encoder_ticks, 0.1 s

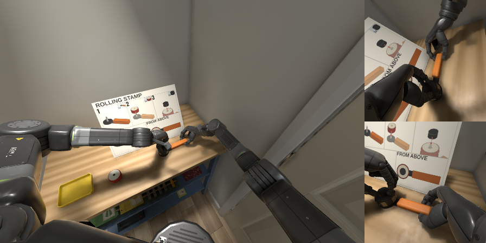R joints 52 -4 -52 33 85 -50 -22, 534 111 19, -37 43 -83, 76 66 0, 22, tips 15 29 124, 23 66 125, 6 66 125, -11 43 56, -22 42 50. L joints 66 55 -98 111 29 -52 72, 447 209 55, 0 -1 -100, -99 15 0, 22, tips 15 -29 124, 24 -65 126, 6 -66 126, -10 -43 56, -22 -42 51. Torso joints 386. Base. Camera 72 20 660, 68 15 -71, 22 -98 0
2643,2004,1452,2422,3015,1482,1798,22,15,29,124,23,66,125,6,66,125,-11,43,56,-22,42,50,2800,2670,932,3316,2374,1452,2871,22,15,-29,124,24,-65,126,6,-66,126,-10,-43,56,-22,-42,51,386,0,0,2048

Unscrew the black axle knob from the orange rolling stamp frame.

2644,2004,1453,2419,3015,1482,1796,8,18,58,112,22,50,120,6,53,120,-10,43,56,-22,42,50,2756,2586,984,3317,2330,1172,3150,7,16,-36,122,23,-60,124,6,-61,124,-11,-43,56,-22,-42,51,386,0,0,2048
